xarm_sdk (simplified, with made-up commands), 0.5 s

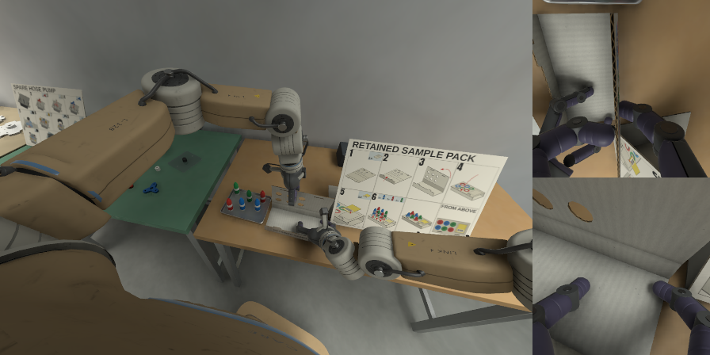R 458 37 16, 64 39 -66, 52 -86 0, 62, tips 0 -40 146, 0 39 146. L 473 115 119, 20 -14 -97, 97 20 17, 0, tips 0 3 148, 0 -13 109. Base. Camera 93 37 576, 63 31 -71, 44 -90 0
right.set_servo_cartesian([457.9, 37.4, 15.6, 179.9, -48.6, 31.2])
right.set_gripper_position(421)
right.move_thumb(0.0, -39.7, 146.2)
right.move_index(0.0, 39.4, 146.5)
left.set_servo_cartesian([472.9, 114.8, 118.5, 170.2, 10.0, 100.0])
left.set_gripper_position(0)
left.move_thumb(0.0, 3.0, 147.6)
left.move_index(0.0, -12.9, 109.2)
base.move(0.0, 0.0, 0.0)

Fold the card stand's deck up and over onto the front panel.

right.set_servo_cartesian([456.1, 36.1, 6.3, 179.2, -47.6, 31.7])
right.set_gripper_position(417)
right.move_thumb(0.0, -40.0, 146.8)
right.move_index(0.0, 38.3, 146.8)
left.set_servo_cartesian([457.6, 112.3, 105.4, 171.9, 10.0, 100.2])
left.set_gripper_position(2)
left.move_thumb(0.0, -12.5, 139.0)
left.move_index(0.0, -7.9, 107.0)
